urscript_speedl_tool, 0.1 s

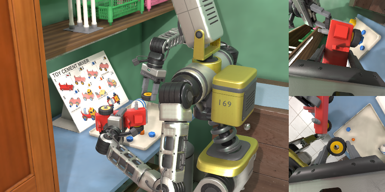R 8 676 1630, -20 97 -13, -55 0 84, 57. L -91 735 1529, 26 0 96, 0 100 0, 70. Base. Camera 913, -1 38 92, 100 1 0

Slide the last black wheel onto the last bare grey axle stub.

speedl(in_tool([0.116, -0.057, -0.057, 0.17, -0.01, -0.69]), a=5) # right
rq_move(147) # right
speedl(in_tool([0.000, 0.000, 0.000, 0.00, 0.00, 0.00]), a=5) # left
rq_move(117) # left
set_base([0.000, 0.000, 0.00])
